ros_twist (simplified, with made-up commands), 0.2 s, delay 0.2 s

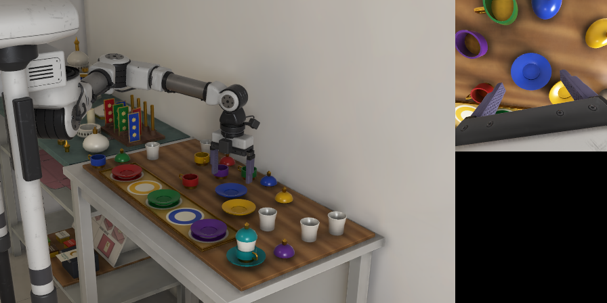R 716 -62 835, -1 0 -100, 34 -94 -1, 105. Base. Camera -272 -1380 1555, 55 75 -37, 81 -59 1

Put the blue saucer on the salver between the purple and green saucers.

twist: {linear: {x: -0.002, y: 0.000, z: -0.085}, angular: {x: 0.00, y: 0.00, z: 0.00}}
gripper: {position: 0.105}
cmd_vel: {linear: {x: 0.000, y: 0.000}, angular: {z: 0.00}}
